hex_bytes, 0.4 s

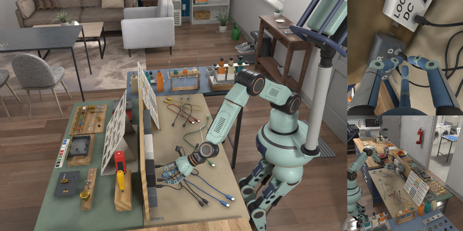R -53 1022 967, -78 63 -4, 63 78 4, 14, tips 0 -14 146, 13 7 147, -14 8 147. Base. Camera 1965, -1 57 82, 100 2 0

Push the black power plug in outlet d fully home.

8087E6834800800800FFF80083A8007CA7EC8028327EA7F6800800800
